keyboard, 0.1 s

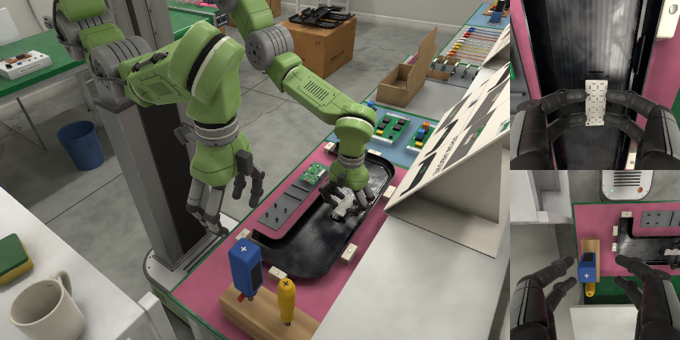R -68 419 405, 0 100 0, 60 0 80, 60, tips 18 -38 147, 18 38 147, -18 38 147, -18 -38 147. L 190 677 652, 0 100 0, 79 0 -61, 23, tips 18 21 131, 18 -18 130, -18 -19 130, -18 20 131. Base. Camera 1477, -4 64 77, 100 7 0

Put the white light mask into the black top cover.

L> f2 w1 k1 l1 x15
